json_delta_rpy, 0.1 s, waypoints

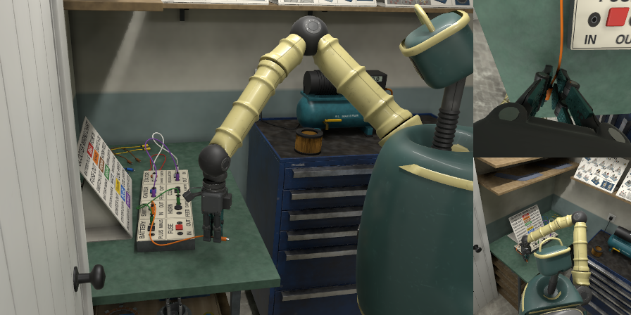R 594 74 73, 0 0 -100, 29 -96 0, 11. Base. Camera 31 1132 813, 39 -84 -38, -90 -44 4

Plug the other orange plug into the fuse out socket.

{"arm": {"position": {"x": 0.4, "y": 0.1, "z": 4.3}, "rotation": {"roll": 0.0, "pitch": 0.1, "yaw": 0.0}, "grip": 0.07}}
